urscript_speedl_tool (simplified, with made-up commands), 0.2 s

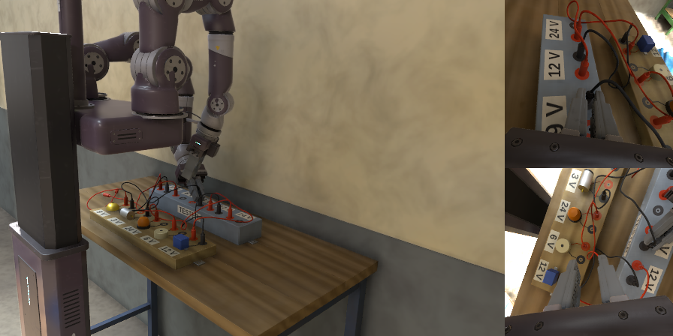R -167 323 1187, -38 92 9, 24 0 97, 27. L -156 440 1329, 37 59 -72, -86 -8 -51, 12. Base. Camera 1348, 1 25 97, 100 -5 0

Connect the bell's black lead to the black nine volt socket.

right: speedl(in_tool([0.000, 0.000, 0.000, 0.00, 0.00, 0.00]), a=5)
right: rq_move(181)
left: speedl(in_tool([0.000, 0.000, 0.000, 0.00, 0.00, 0.00]), a=5)
left: rq_move(255)
set_base([0.000, 0.000, 0.00])
